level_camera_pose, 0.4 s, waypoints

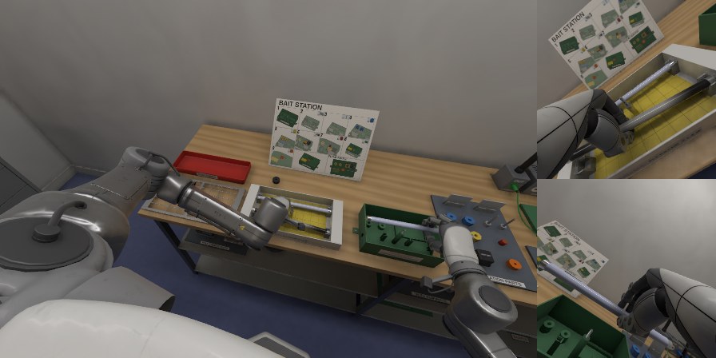R 466 589 318, 15 74 65, 17 -67 72, 10, tips 16 37 134, 26 63 135, 7 64 135, -11 46 61. L 49 725 425, 0 100 -2, -23 -2 -97, 0, tips 18 -46 131, 22 -55 133, 8 -51 131, -11 -44 64. Base. Head 24 49. Camera 760, 0 75 66, 100 0 0
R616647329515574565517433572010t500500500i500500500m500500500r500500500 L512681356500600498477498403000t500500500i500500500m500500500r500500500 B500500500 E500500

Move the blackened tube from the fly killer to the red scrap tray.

R616647330516574565517433572000t497512496i499495498m499494497 L512680356500600498477498403000t499505503i503497501m499497503r500501507
